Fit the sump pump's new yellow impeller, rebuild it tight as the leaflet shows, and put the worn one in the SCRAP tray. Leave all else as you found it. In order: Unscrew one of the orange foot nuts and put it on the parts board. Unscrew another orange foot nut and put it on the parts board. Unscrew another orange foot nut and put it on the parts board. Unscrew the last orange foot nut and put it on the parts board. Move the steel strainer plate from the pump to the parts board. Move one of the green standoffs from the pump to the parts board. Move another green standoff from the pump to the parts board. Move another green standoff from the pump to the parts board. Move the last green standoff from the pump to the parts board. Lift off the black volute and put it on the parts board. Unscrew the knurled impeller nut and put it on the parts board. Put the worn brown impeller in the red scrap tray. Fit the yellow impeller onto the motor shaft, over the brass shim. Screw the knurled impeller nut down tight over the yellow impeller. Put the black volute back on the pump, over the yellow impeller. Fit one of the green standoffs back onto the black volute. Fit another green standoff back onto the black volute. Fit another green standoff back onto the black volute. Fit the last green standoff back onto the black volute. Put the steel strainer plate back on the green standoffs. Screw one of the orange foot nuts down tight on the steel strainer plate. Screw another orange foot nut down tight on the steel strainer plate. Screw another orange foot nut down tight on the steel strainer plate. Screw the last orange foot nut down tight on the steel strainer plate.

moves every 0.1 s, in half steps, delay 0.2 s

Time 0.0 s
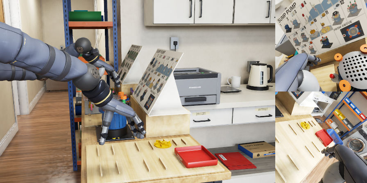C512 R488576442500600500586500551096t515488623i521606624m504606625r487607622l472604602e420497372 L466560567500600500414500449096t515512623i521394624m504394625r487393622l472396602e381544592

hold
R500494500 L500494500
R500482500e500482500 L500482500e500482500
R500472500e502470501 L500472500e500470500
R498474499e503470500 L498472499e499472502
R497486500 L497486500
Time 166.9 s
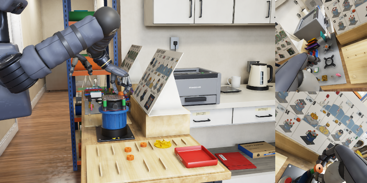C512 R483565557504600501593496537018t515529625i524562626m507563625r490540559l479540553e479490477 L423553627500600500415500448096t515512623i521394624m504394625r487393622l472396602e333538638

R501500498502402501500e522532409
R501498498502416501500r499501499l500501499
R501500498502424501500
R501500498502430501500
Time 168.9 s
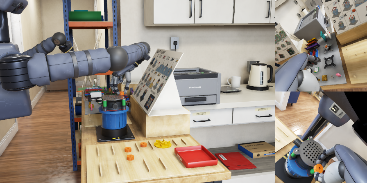C512 R483564557495600499410495456018t515529625i524562626m506563625r490543556l478541551e480517500 L423553627500600500415500448096t515512623i521394624m504394625r487393622l472396602e333538638

R500498500498430496500e439434556
R500498500498430499500e448452543
R498498499498452499500
hold
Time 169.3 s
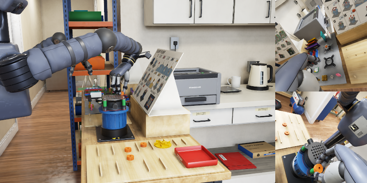C512 R483564558496600498444496418018t516529625i524563626m506562625r490543556l478541551e469503511 L423553627500600500415500448096t515512623i521394624m504394625r487393622l472396602e333538638

R501498498498496496500
Rt498513496i498493498m501497499
Rt499511497i498494498
R500500497498502499500t500505499i499497499m500499499
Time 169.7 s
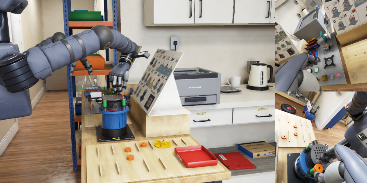C512 R483564558497600497451496413018t515529625i524563626m506563625r490543556l478541551e467502512 L423553627500600500415500448096t515512623i521394624m504394625r487393622l472396602e333538638

R500500497500504500500t501499500i501500500m499500500
R500498500500520500500t501498500i501502500m499501500
R500498500498542499500t501497500i500504500m500503500
R501500498500572500500t500497500i500504500m500504500e544534461
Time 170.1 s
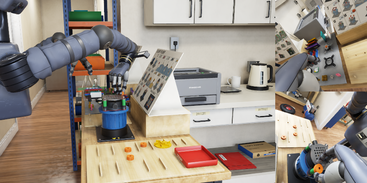C512 R483564558497600497445496417021t516527625i525564626m506563625r490543556l478541551e468503512 L423553627500600500415500448096t515512623i521394624m504394625r487393622l472396602e332538638

R503502497500598500500t500496500i499505500m500505500r500500503l500499502e566546428
R504502495500610500500t499498500r500499504l500498505e570542405
R503500497500612500500m501502500r500497504l500499504e562530390
R500498497500614500500r500498505e554524378
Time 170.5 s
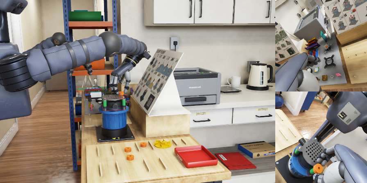C512 R483565558496600498405496469030t516524625i524569626m506569625r490542559l478540554e479511498 L423553627500600500415500448096t515512623i521394624m504394625r487393622l472396602e332538638

R498496499501614498500r500499505l501500502e543520369
R498498499503614500500r500501503
R501498498503614500500r500500502l500500502
R500498497503606500500r500500502l500500502e498458404
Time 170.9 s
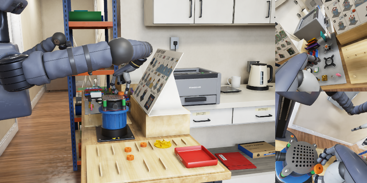C512 R483564557497600501414497552031t515523625i524570626m507569625r490540564l479540557e488514472 L423553627500600500415500448096t515512623i521394624m504394625r487393622l472396602e333538638

R497498500503598500500
R497498500503590500500e476426454
R497498500503576500500l501499501
R498500499500566500500
